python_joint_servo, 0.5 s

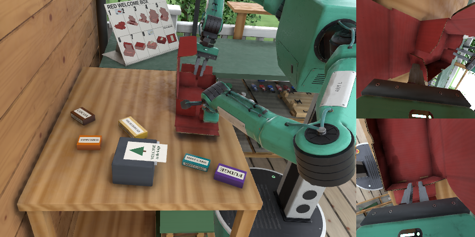R joints 107 49 -126 134 73 -53 -1, 435 -166 74, 17 21 -96, 99 -5 17, 16. L joints 66 61 -91 126 95 -41 50, 413 116 47, -4 -70 -71, -4 -71 70, 0. Torso joints 634. Base. Camera 571 1011 605, -5 -83 -55, -100 0 8
right.servo_j([1.873, 0.861, -2.191, 2.331, 1.266, -0.925, -0.016])
right.gripper.move(0.016)
left.servo_j([1.159, 1.060, -1.589, 2.199, 1.662, -0.721, 0.865])
left.gripper.move(0.000)
torso.move(0.634)
base.move(0.000, 0.000, 0.000)

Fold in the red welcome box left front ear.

right.servo_j([1.857, 0.857, -2.197, 2.325, 1.242, -0.919, -0.007])
right.gripper.move(0.017)
left.servo_j([1.162, 0.898, -1.604, 2.223, 1.437, -0.708, 1.155])
torso.move(0.633)
